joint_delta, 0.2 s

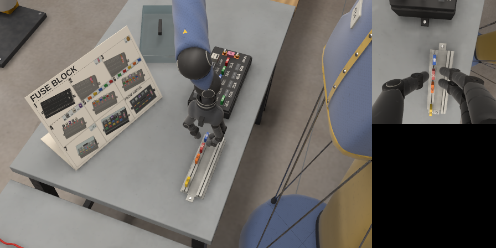R joints 81 24 -117 123 -69 -24 22, 480 -48 83, 0 0 -100, -97 26 0, 22, tips 0 -23 177, 15 22 178, -15 21 178. Torso joints 942. Base. Camera 461 738 1251, 6 -58 -81, -99 -10 0

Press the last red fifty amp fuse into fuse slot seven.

R497485506487499502504500t500500500i500500500m500499500 B500500500
